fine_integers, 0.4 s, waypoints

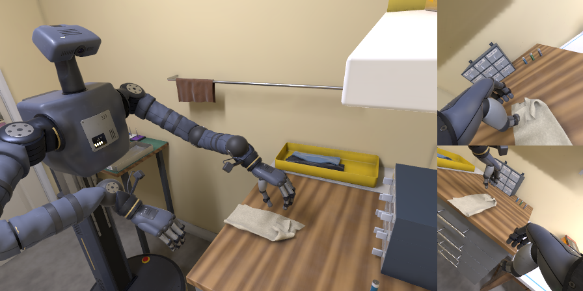R 470 -152 210, 16 17 -97, 98 7 18, 37, tips 15 21 124, 21 72 125, 4 73 125, -12 73 122, -28 75 109. L 726 62 230, 23 -8 -97, -96 13 -24, 37, tips 15 -21 124, 21 -73 125, 4 -73 125, -13 -73 122, -27 -75 109. Base. Camera 860 -591 768, -40 81 -44, 91 40 -8
47039,-15225,20957,21024,22946,3712,3697,1522,2070,12430,2140,7248,12531,392,7285,12539,-1232,7326,12150,-2752,7507,10940,72569,6165,23039,-19625,22708,-3253,3683,1477,-2087,12429,2093,-7260,12510,417,-7279,12516,-1264,-7344,12161,-2729,-7518,10947,0,0,0

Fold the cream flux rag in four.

48755,-9895,19950,19667,23179,4461,4251,1516,1779,12429,2139,7507,12531,391,7535,12540,-1232,7588,12151,-2751,7791,10941,68174,8233,23259,-17967,23911,-4353,4353,1478,-1798,12429,2093,-7576,12510,417,-7564,12517,-1263,-7580,12160,-2729,-7835,10947,11,0,3
